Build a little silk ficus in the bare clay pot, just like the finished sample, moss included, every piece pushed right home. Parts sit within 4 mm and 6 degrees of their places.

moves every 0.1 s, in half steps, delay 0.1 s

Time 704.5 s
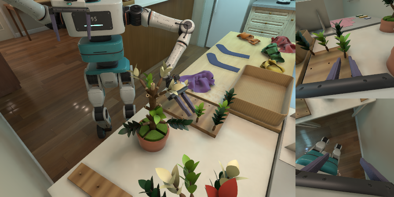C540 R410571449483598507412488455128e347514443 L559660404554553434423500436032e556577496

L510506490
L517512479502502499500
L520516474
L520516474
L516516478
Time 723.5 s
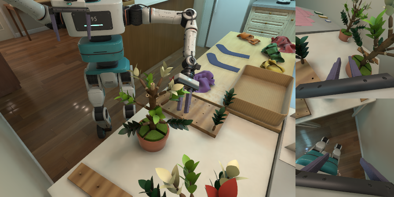C540 R410571449483598507412488455128e347514443 L544641386487553416412455486032e560566506

L600586511521468466500e494530479
L601576513520468464500e492530471
L598556515517474464500
L590530508511480466500
L569512504508488474500
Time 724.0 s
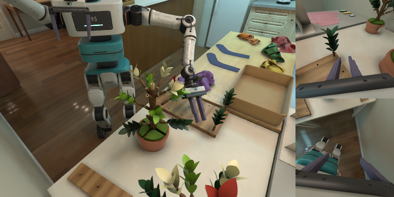C540 R410571449483598507412488455128e347514443 L571659389526563427410489458032e558573499

L548500500505494481500
L530494499502496486500
L516496501
L507498499500498497500
hold
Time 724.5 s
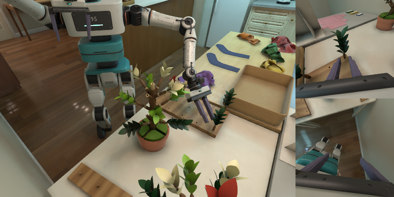C540 R410571449483598507412488455128e347514443 L579658389536561429411500455032e557574498

hold
hold
L503510490
L506520482
L510524477
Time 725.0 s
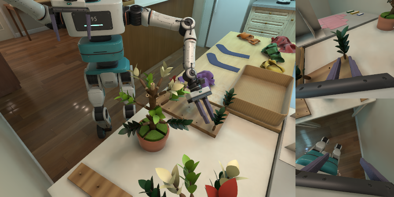C540 R410571449483598507412488455128e347514443 L579660387536561429411500455032e556575495

L513522477
L511520479
L509516483
L504510489
L504504495
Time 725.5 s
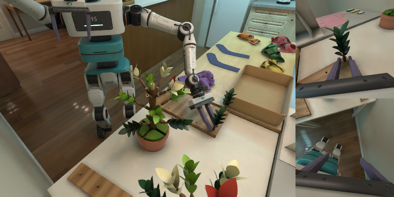C540 R410571449483598507412488455128e347514443 L582665382536561430411500455032e554579489

L500502497
hold
hold
L501500502500500500468
hold
L500500500
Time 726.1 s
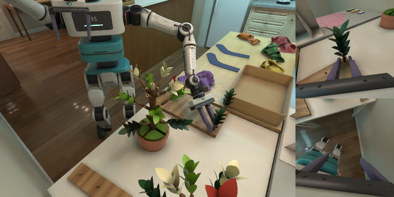C540 R410571449483598507412488455128e347514443 L582665381536561430411500455032e554579489

hold
hold
hold
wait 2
L500492500
L500482500
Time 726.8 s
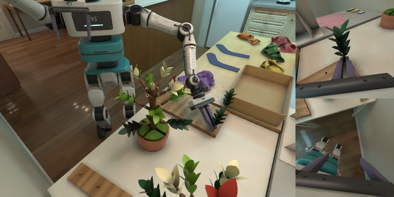C540 R410571449483598507412488455128e347514443 L582665381536561430411500455011e554579489

L500468500
L493458501500500503500
L454444500487498513500
L414436501476494521500e515482542
L391436504469490529500
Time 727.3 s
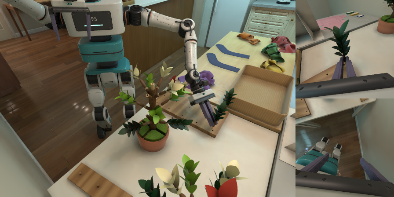C540 R410571449483598507412488455128e347514443 L575654382533559426412492454011e557574496

L378444503465490533500
L375452506463492534500
L375452509460492534500
L375450511459494535500e497520502
L376450513459494535500e493526491
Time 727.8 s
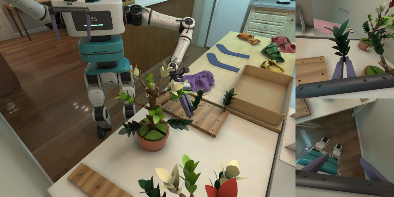C540 R410571449483598507412488455128e347514443 L542639384525541412425451456011e557577501

L390456512463494534500e489532483
L409464510468496530500
L435474508476498521500
L458482505484498515500
L476490501492500509500
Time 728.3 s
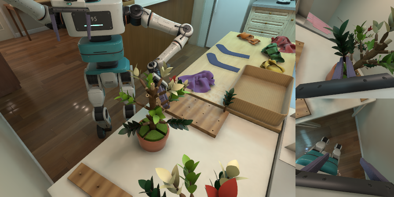C540 R410571449483598507412488455128e347514443 L518629387520520404443422472011e555585497

L489496499495500504500
L496498498498500501500
hold
hold
L499500498
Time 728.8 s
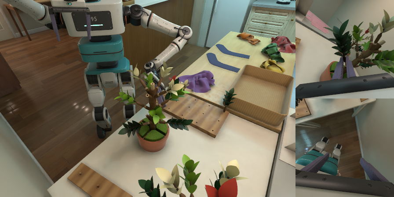C540 R410571449483598507412488455128e347514443 L516628387520518404446420474011e554586497

L496500498
L494502495
L494504492
L494506492
L495506494
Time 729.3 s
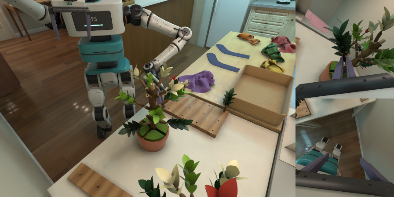C540 R410571449483598507412488455128e347514443 L514629385520518404446420474011e553587495

L495508494
L494508492
L494506492
L494506492
L494506492
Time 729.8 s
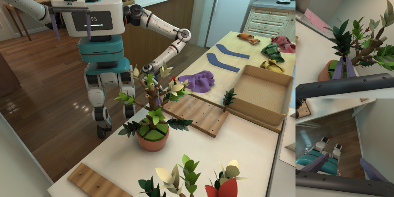C540 R410571449483598507412488455128e347514443 L513631383520518404446420474011e552589493

L492506493
L494506492
L494506492
L495506494
L495504496
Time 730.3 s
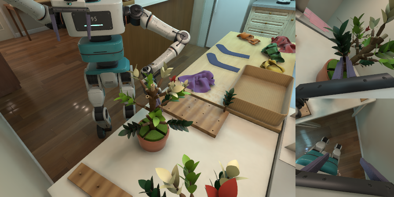C540 R410571449483598507412488455128e347514443 L512632382520517404446420474011e550591491

L495504496502500499500
hold
L500502500
hold
L499502498
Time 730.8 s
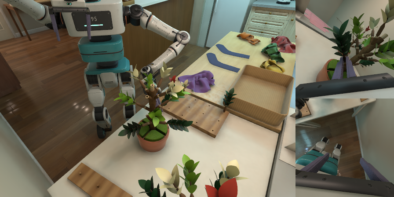C540 R410571449483598507412488455128e347514443 L512632382521518404446420474011e550591491

hold
hold
hold
L499502498500500500514
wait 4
L500500500
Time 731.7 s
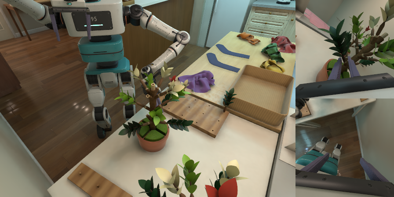C540 R410571449483598507412488455128e347514443 L511632381521518404446420474025e550591491

hold
hold
hold
hold
hold
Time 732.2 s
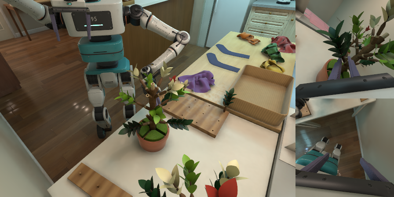C540 R410571449483598507412488455128e347514443 L511632381521518404446420474025e550591491

L501500502
hold
L501500502
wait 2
L498498517
L493502536503502500500
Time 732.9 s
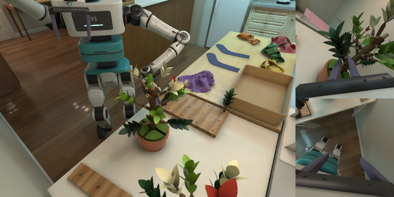C540 R410571449483598507412488455128e347514443 L511632382521518404446420474025e551591492

L493524553516502498500
L503550559530500497500
L541566549539494492500
L581572539543488490507
L604564533541484488500e514464515
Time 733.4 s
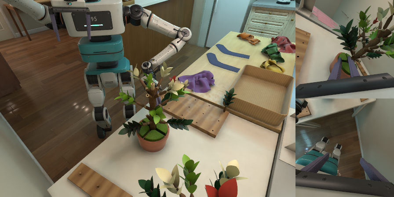C540 R410571449483598507412488455128e347514443 L517643396524539411443431455025e555585499

L611556532536482487500e511468511
L614550533533480487500e509478511
L615548534532480485500e506484508
L619538532531480484500
L619530529531478484500
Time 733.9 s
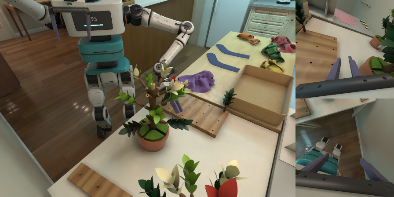C540 R410571449483598507412488455128e347514443 L547658404544560433447458427032e557579501

L622516527528476484500
L624504525526476485500
L623496528525474483500
L619492529522474483500e497496480
L604492526517478486500
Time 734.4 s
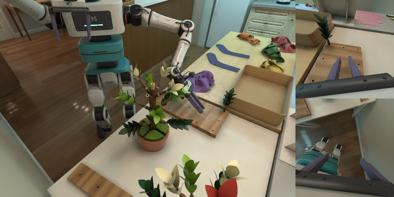C540 R410571449483598507412488455128e347514443 L581660412566565462461486409032e557578499

L588492522514484489500
L566496517511488491500
L546496510508490494500
L526498508505494496500
L514498505
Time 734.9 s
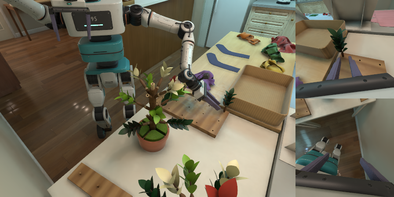C540 R410571449483598507412488455128e347514443 L600659417575563479473499404032e556579496

L507500502
hold
L500500500
hold
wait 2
L512508499500498497500
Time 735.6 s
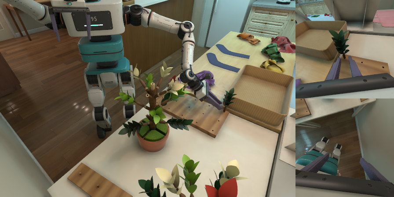C540 R410571449483598507412488455128e347514443 L602659417575562479473500404032e556579496

L522516496
L525520493
L526520495
L524518494
L519514495
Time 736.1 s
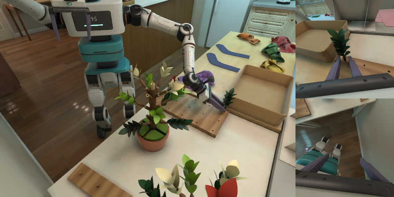C540 R410571449483598507412488455128e347514443 L608663416576561480474500403032e554582493

L513510497
L506506498
hold
hold
L500500500500500500468
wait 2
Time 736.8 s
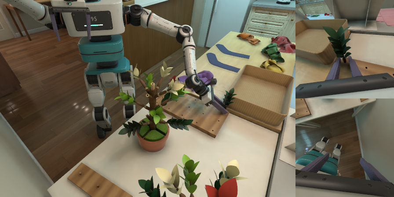C540 R410571449483598507412488455128e347514443 L610665415576561480474500403032e553583492

hold
hold
hold
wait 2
L500494500
L498484501
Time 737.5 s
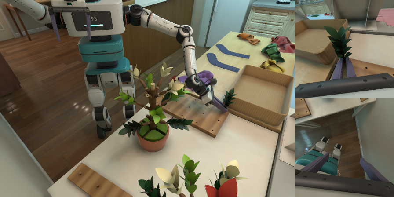C540 R410571449483598507412488455128e347514443 L610665415576561480474500403011e554583492

L498472501
L493464501502502499500
L458458505501512494500
L418454508501522489500e517470538
L393460510501528484500e513476533
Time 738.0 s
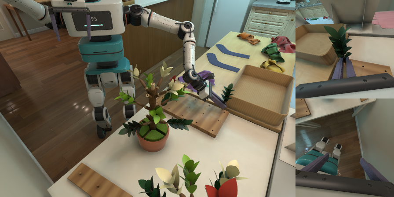C540 R410571449483598507412488455128e347514443 L601655416577558473466502406011e557577498

L383470510499532483500
L380478512498534481500
L379482513497536480500
L376484513496536478500
L373488513494536479500
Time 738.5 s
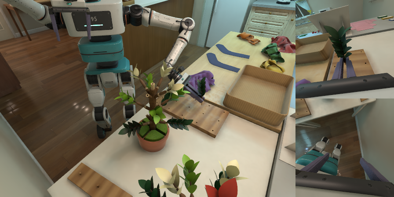C540 R410571449483598507412488455128e347514443 L568648420573544448439509422011e558577504

L372488508494536479500e491528482
L371488504491536479500e485536471
L371484491488534479500e478548462
L373480480487532477500e468558452
L379472462485528474500e457562442
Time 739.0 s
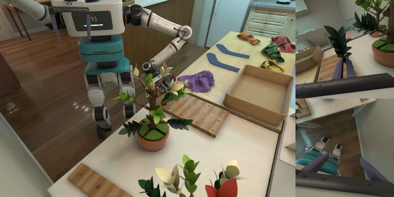C540 R410571449483598507412488455128e347514443 L533644419559525423419518444011e553588496

L385466447481522472500e449560431
L394462433481516472500
L401458422481512469500e436556441
L408458417481510469500e433564463
L415462420484508469500e432558472
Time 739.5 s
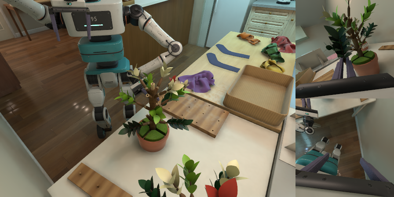C540 R410571449483598507412488455128e347514443 L505634401550495414419532451011e536605479

L428470427488504474500
L440478435490504480500
L459484451492504486500
L475492468497502490500
L488496481
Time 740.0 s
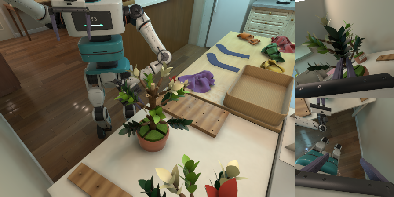C540 R410571449483598507412488455128e347514443 L490628385546478414424541449011e522611471

L494498489499502498500
hold
hold
L500502500
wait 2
L503500500
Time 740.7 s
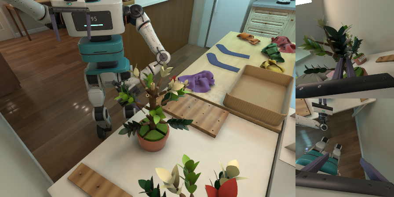C540 R410571449483598507412488455128e347514443 L489628384545477413424541450011e521611470

L506502498503500500500
L509504495
L508504494
L508506494
L506506495
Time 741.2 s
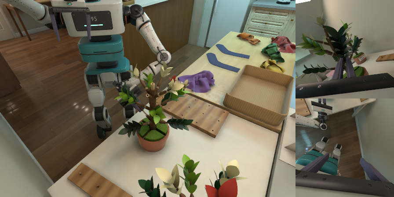C540 R410571449483598507412488455128e347514443 L491629383545478413424542450011e522611470

L506508495
L508508494
L508506494
L508506494
L508506494
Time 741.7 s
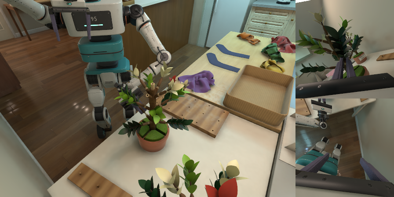C540 R410571449483598507412488455128e347514443 L493630381545478413424542450011e523611471

L508506494
L506506495
L506506495
hold
L500500500
